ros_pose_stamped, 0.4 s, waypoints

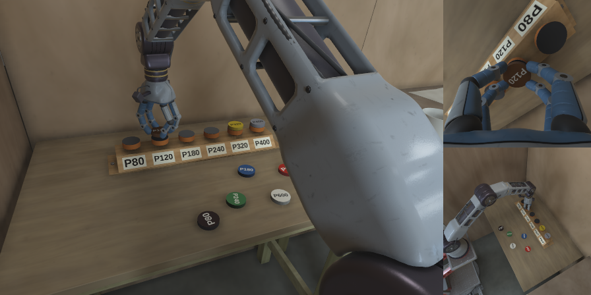R 959 79 92, 0 0 -100, 71 70 0, 30, tips 19 -23 146, 18 23 145, -18 23 145, -18 -23 145. Camera 223 207 465, 79 -35 -50, -38 -92 6
pose: {position: {x: 0.9585, y: 0.0792, z: 0.0918}, orientation: {x: 0.387, y: 0.922, z: 0.000, w: 0.000}}
gripper: {position: 0.0298}
thumb: {thumb_x: 0.0191, thumb_y: -0.0228, thumb_z: 0.1456}
index: {index_x: 0.0184, index_y: 0.0230, index_z: 0.1453}
middle: {middle_x: -0.0184, middle_y: 0.0228, middle_z: 0.1454}
ring: {ring_x: -0.0184, ring_y: -0.0233, ring_z: 0.1454}

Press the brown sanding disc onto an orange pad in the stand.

pose: {position: {x: 0.9599, y: 0.0788, z: 0.0856}, orientation: {x: 0.375, y: 0.927, z: 0.000, w: 0.000}}
gripper: {position: 0.0148}
thumb: {thumb_x: 0.0179, thumb_y: -0.0035, thumb_z: 0.1376}
index: {index_x: 0.0194, index_y: -0.0051, index_z: 0.1333}
middle: {middle_x: -0.0174, middle_y: -0.0052, middle_z: 0.1335}
ring: {ring_x: -0.0174, ring_y: 0.0047, ring_z: 0.1333}
